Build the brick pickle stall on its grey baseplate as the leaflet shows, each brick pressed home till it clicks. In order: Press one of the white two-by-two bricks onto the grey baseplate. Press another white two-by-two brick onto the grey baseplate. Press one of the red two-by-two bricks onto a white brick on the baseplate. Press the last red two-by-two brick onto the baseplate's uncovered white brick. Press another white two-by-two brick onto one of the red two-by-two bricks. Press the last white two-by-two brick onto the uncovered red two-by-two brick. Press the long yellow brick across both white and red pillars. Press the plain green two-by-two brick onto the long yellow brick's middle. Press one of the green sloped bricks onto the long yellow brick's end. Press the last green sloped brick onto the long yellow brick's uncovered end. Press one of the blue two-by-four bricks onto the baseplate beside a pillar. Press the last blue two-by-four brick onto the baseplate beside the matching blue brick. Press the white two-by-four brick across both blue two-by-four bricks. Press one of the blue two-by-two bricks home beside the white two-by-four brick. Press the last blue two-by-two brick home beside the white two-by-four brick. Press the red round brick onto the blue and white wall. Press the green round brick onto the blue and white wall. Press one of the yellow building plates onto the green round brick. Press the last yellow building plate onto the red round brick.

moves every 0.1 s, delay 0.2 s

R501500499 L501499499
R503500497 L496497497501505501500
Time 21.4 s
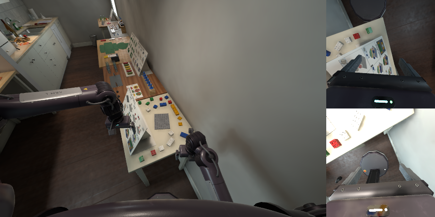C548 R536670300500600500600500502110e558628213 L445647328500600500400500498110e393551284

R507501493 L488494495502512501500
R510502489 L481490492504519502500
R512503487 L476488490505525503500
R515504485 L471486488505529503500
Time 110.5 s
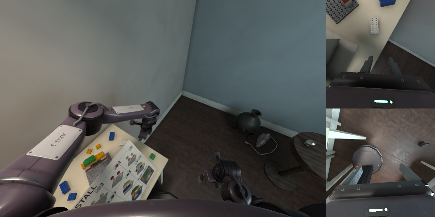C548 R563678274500600500600500502110e549614185 L465684340464593505516501599045e441578300

L524513454503515506500
L515510459503512505500
L509506468502508504500
L505503478501506502500
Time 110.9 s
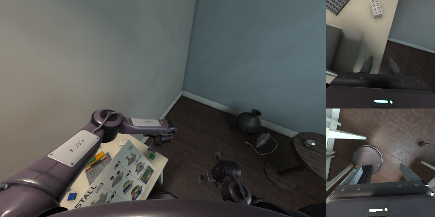C548 R563678274500600500600500502110e549614185 L480691324458589517538500593045e453585298

L502502484500504502500e506501498
L500501492
L500500497
hold
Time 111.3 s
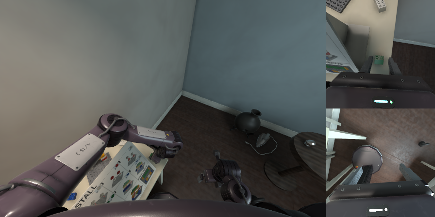C548 R563678274500600500600500502110e549614185 L483693313456587524547500588045e456587296

hold
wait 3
L497500499
hold
hold
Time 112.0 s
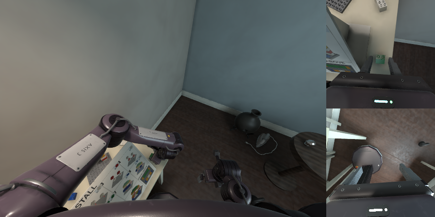C548 R563678274500600500600500502110e549614185 L483693313456586523547500588045e457588296

hold
L501508498
L502516497
L501516497
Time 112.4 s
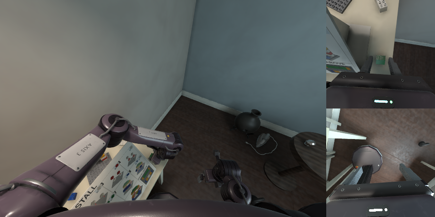C548 R563678274500600500600500502110e549614185 L482694313456586523547500588045e457588296

L500512499
L499508499
L499505499500500499475
hold
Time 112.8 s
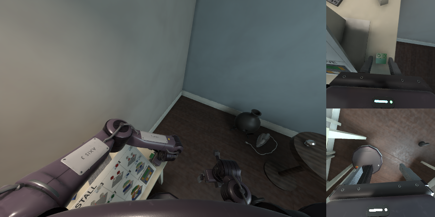C548 R563678274500600500600500502110e549614185 L483701312455586523547500588045e459591294

L499500499
hold
hold
hold
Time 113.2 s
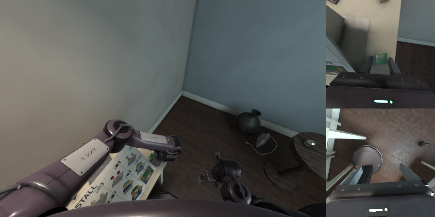C548 R563678274500600500600500502110e549614185 L483702312456587523547500588032e459592293

L499498499
L499489499
L500478501500499500500
L503471509500494500500
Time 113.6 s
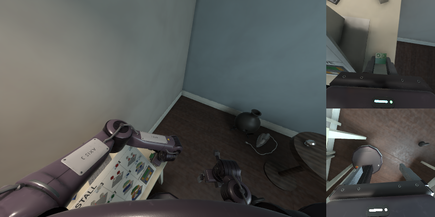C548 R563678274500600500600500502110e549614185 L483701312456587523547500588031e459592293

L504469518500488500500e509480508
L499466526500483501500e511473509
L490464530500480501500e508469510
L478467530500477500500e499470510
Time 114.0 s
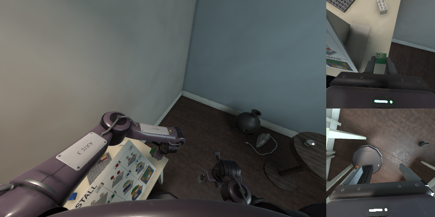C548 R563678274500600500600500502110e549614185 L485688318454587518536500593031e459585297

L466472526500475500500e491474509
L454479519500473500500e480479508
L446483512500473500500e474480508
L440487503500473500500e467479507
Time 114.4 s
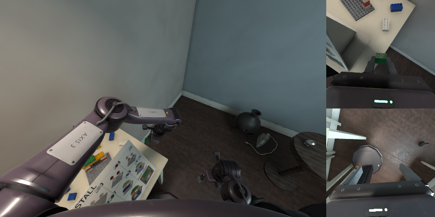C548 R562678274500600500600500502110e549614185 L473675331450587500500500600031e458573301

L438490495500474500500e458485504
L437494489500476500500e452492500
L437496484500478500500e448495495
L439498479500483500500e448492490
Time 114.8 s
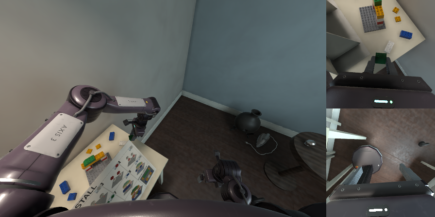C548 R563678274500600500600500502110e549614185 L444670331455587478456500590031e437563304

L441499475500488500500
L443500470500493500500
L448503466500496500500
L460509470
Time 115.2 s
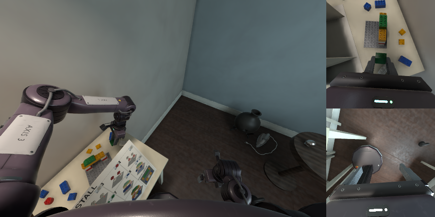C548 R563678274500600500600500502110e549614185 L421669322460587470440500580031e420560300

L472514477
L481514484
L489511489
L495508493
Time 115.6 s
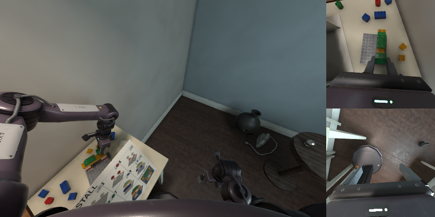C548 R563678274500600500600500502110e550614185 L405674311461587469438500579031e404560292

L499507497
hold
hold
hold
